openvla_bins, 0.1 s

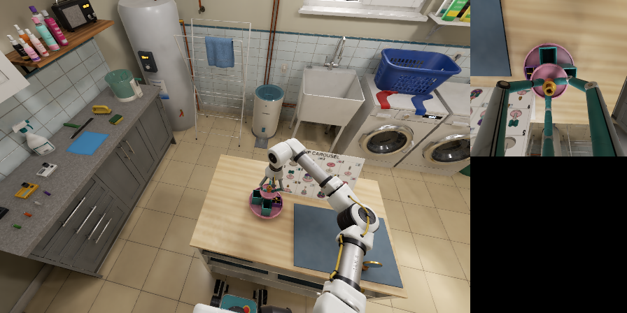R 181 172 1040, 0 62 78, -77 -50 40, 22, tips 0 -17 198, 16 10 199, -15 8 199. Base. Camera 1111, 0 -62 -78

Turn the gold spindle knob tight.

128 128 128 128 125 124 12 128 122 130 137 133 132 119 132 132 128 128 128
